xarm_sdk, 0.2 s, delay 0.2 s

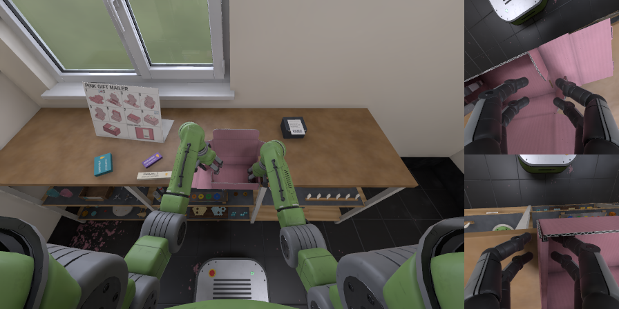R 508 -124 837, 7 10 -99, 1 99 10, 30, tips 19 -23 146, 18 23 147, -18 23 146, -18 -23 146. L 535 96 904, 8 -18 -98, 44 89 -12, 42, tips 18 29 147, 18 -29 147, -18 -29 147, -18 29 147. Base. Head 0 54. Camera 106 0 1604, 58 0 -81, 0 -100 0
right.set_servo_cartesian([507.6, -123.7, 836.6, 174.1, 4.1, 179.1])
right.set_gripper_position(202)
right.move_thumb(18.5, -23.1, 146.3)
right.move_index(18.4, 22.9, 146.6)
right.move_middle(-18.4, 22.9, 146.5)
right.move_ring(-18.4, -22.8, 146.5)
left.set_servo_cartesian([534.6, 95.6, 904.2, -172.8, 8.6, 154.8])
left.set_gripper_position(285)
left.move_thumb(18.5, 29.2, 146.7)
left.move_index(18.4, -29.0, 146.8)
left.move_middle(-18.4, -28.7, 146.6)
left.move_ring(-18.4, 28.8, 146.8)
base.move(0.0, 0.0, 0.0)
head.move(0.0, 54.4)

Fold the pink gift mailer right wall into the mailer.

right.set_servo_cartesian([508.9, -126.0, 837.0, 177.1, 4.1, 179.3])
right.set_gripper_position(114)
right.move_thumb(18.5, -16.6, 146.3)
right.move_index(18.4, 15.1, 146.7)
right.move_middle(-18.4, 15.1, 146.5)
right.move_ring(-18.4, -15.1, 146.5)
left.set_servo_cartesian([534.6, 95.7, 904.0, -172.7, 8.6, 154.9])
left.set_gripper_position(283)
left.move_thumb(18.5, 29.3, 146.2)
left.move_index(18.4, -28.7, 147.0)
left.move_middle(-18.4, -29.3, 146.8)
left.move_ring(-18.4, 29.4, 146.7)
